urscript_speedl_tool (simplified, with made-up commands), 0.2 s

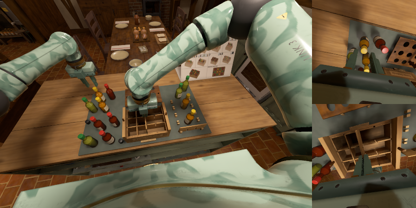R -53 429 244, 0 100 1, 99 0 16, 3. L -356 409 420, -1 100 -1, 99 1 16, 34. Base. Camera 573, 0 82 57, 100 0 0

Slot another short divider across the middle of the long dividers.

right: speedl(in_tool([-0.003, 0.003, 0.007, 0.00, 0.00, 0.00]), a=5)
right: rq_move(255)
left: speedl(in_tool([0.000, 0.000, 0.000, 0.00, 0.00, 0.00]), a=5)
left: rq_move(176)
set_base([0.000, 0.000, 0.00])
